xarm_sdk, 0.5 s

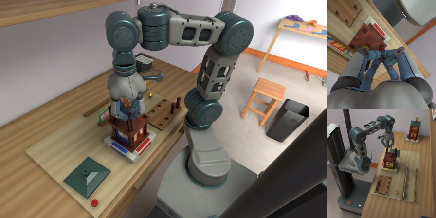R 341 107 245, 0 0 -100, -6 100 0, 9, tips 0 -12 157, 15 0 157, 0 17 157, -14 0 157. Base. Camera 31 381 655, 40 -61 -68, -80 -60 8
arm.set_servo_cartesian([340.7, 106.7, 244.9, -179.8, 0.0, -176.6])
arm.set_gripper_position(49)
arm.move_thumb(0.0, -11.7, 156.6)
arm.move_index(14.6, 0.0, 156.7)
arm.move_middle(0.0, 16.6, 156.7)
arm.move_ring(-14.0, 0.0, 156.9)
base.move(0.0, 0.0, 0.0)

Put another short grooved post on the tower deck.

arm.set_servo_cartesian([340.7, 106.6, 239.5, -179.8, 0.0, -176.6])
arm.set_gripper_position(0)
arm.move_thumb(0.0, 5.3, 146.6)
arm.move_index(-12.8, 0.0, 138.1)
arm.move_middle(0.0, -11.4, 138.1)
arm.move_ring(13.6, 0.0, 138.0)
